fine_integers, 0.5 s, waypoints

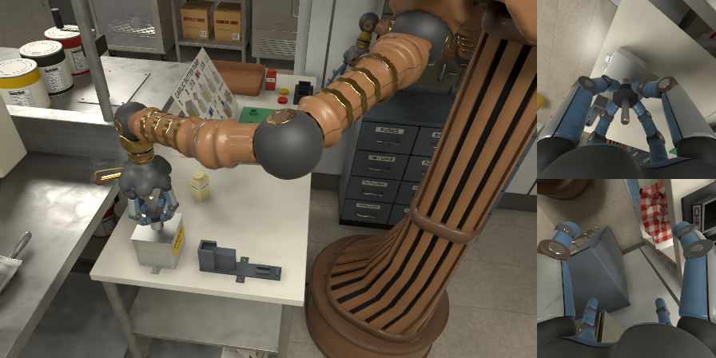R 459 -487 99, 10 0 -100, 73 -68 7, 195, tips 0 -110 179, 109 0 179, 0 109 179, -109 0 179. L 546 659 173, 0 1 -100, 98 19 0, 38, tips 0 26 179, 28 0 178, 1 -31 179, -29 -1 178. Base. Camera -80 1126 926, 39 -65 -65, -84 -54 4
45853,-48715,9901,28488,12327,1420,19540,0,-10958,17893,10938,2,17899,0,10939,17899,-10938,2,17899,54592,65854,17251,-19953,-24217,-66,3756,0,2587,17880,2839,45,17846,118,-3128,17878,-2888,-79,17790,0,0,0

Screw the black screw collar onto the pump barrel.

45876,-48731,9896,28486,12327,1415,19540,0,-10955,17894,10935,2,17900,0,10935,17900,-10935,2,17900,54519,65782,17092,-18067,-25664,-39,4378,0,2977,17922,3202,38,17904,146,-3461,17929,-3252,-57,17839,11,5,-3
